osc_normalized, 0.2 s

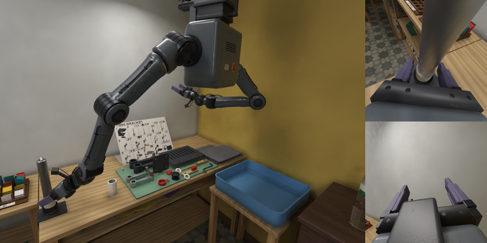R 376 -237 1286, 92 8 39, 6 -100 6, 94. L 475 614 835, 68 49 -55, 58 -81 0, 60. Base. Camera -407 881 1394, 53 -81 -26, -83 -55 2

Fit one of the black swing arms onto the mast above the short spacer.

[0.000, 0.000, 0.000, 0.000, 0.000, 0.000, -1.00, 0.000, -0.002, -0.001, 0.000, 0.000, 0.000, -0.28, 0.000, 0.000, 0.000]
